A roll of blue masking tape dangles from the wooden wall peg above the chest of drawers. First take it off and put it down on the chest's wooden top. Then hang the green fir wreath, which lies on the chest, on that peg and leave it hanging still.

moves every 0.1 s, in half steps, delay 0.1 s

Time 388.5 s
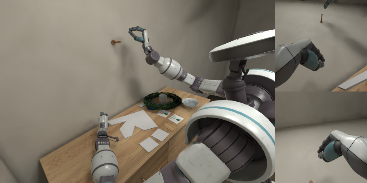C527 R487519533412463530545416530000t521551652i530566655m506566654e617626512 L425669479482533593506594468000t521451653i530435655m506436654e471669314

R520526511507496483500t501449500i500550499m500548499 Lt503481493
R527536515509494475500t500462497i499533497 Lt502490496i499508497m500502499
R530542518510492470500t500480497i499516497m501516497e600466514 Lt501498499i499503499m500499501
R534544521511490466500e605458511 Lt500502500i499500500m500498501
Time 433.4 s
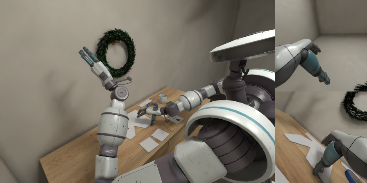C527 R505689490453585523419448528113t522492654i529625655m506626655e658630510 L436544444449463577534574558116t522510653i530374655m506373655e460655329

R508464500
R518448503
R525436507e529456508
R534424511e539444508
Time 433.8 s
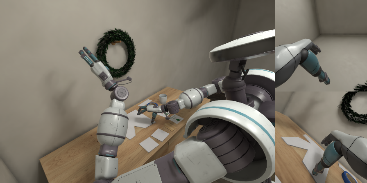C527 R506682491452585523420447528114t522491653i529625655m506626655e660626511 L436544444449463577534574558116t522510653i530374655m506373655e460655329

R540418513e547440504
R542414513e552440499
R542412513e553442496
R540422513e549446494
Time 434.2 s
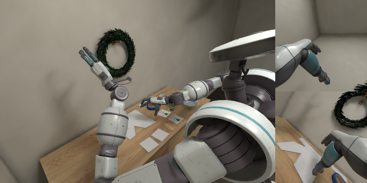C527 R514664494452585523420447528114t522491653i529625655m506626655e670614511 L436543444449463577534574558116t522510653i530374655m506373655e460655329

R534432511
R524448511
R517466507
R507484504
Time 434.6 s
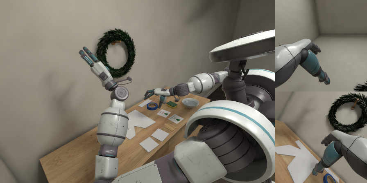C527 R522649496452585523420447528114t522491653i529625655m506626655e679604510 L436543444449463577534574558116t522510653i530374655m506373655e459655329

hold
hold
R500502500
hold
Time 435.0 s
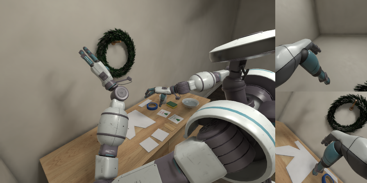C527 R523647497452585523420447528114t522491653i529625655m506626655e681603510 L436544444449463577534574558116t522510653i530374655m506373655e460655329

hold
hold
hold
hold
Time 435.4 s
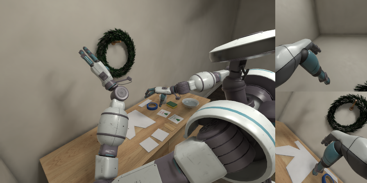C527 R523647497452585523420447528114t522491653i529625655m506626655e681603510 L436543444449463577534574558116t522510653i530374655m506373655e460655329

hold
hold
hold
hold
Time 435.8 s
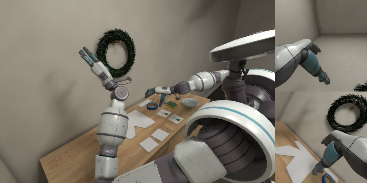C527 R523647497452585523420447528114t522491653i529625655m506626655e681603510 L436544444449463577534574558116t522510653i530374655m506373655e459655329

done
